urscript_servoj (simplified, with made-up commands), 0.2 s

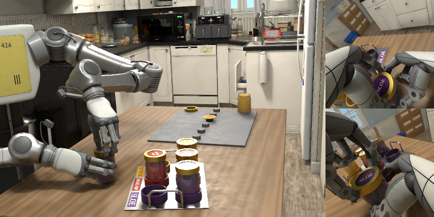R joints 44 23 -67 95 13 -26 111, 615 168 44, -12 88 -47, 99 14 0, 52, tips 13 16 134, 26 84 135, 7 86 135, -11 47 60. L joints 50 52 -57 126 33 -89 78, 614 170 96, 0 0 -100, -100 -4 0, 56, tips 12 -13 134, 26 -86 136, 7 -86 136, -11 -43 71. Torso joints 753. Base. Camera 1614 -246 484, -82 51 -25, 54 84 -6
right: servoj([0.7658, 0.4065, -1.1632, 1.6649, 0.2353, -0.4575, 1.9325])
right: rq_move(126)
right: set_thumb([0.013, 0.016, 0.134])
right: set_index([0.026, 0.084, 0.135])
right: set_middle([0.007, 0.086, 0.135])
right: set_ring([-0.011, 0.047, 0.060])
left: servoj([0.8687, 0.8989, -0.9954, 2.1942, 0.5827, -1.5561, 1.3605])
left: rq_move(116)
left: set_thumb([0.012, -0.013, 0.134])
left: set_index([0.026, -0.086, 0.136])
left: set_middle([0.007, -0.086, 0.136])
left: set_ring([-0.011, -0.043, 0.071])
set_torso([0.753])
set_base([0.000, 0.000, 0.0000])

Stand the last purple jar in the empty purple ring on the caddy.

right: servoj([0.7665, 0.4072, -1.1630, 1.6665, 0.2356, -0.4586, 1.9332])
right: rq_move(163)
right: set_thumb([0.016, 0.059, 0.121])
right: set_index([0.024, 0.064, 0.131])
right: set_middle([0.006, 0.061, 0.128])
left: servoj([0.8662, 0.9098, -0.9930, 2.1948, 0.5942, -1.5209, 1.3222])
left: rq_move(159)
left: set_thumb([0.014, -0.041, 0.129])
left: set_index([0.024, -0.074, 0.134])
left: set_middle([0.007, -0.074, 0.133])
left: set_ring([-0.011, -0.043, 0.068])
set_base([0.000, 0.000, -0.0004])
